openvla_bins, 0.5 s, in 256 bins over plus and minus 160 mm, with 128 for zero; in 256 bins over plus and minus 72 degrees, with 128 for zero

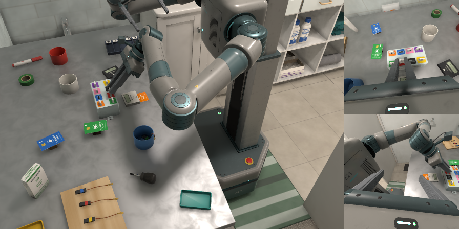R -83 -386 1385, 54 84 -8, -84 54 -2, 128. L -236 -103 1341, -61 68 41, -32 -69 65, 19. Camera 993, 0 -69 -72

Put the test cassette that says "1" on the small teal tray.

128 128 128 128 128 128 255 140 105 73 137 120 123 0
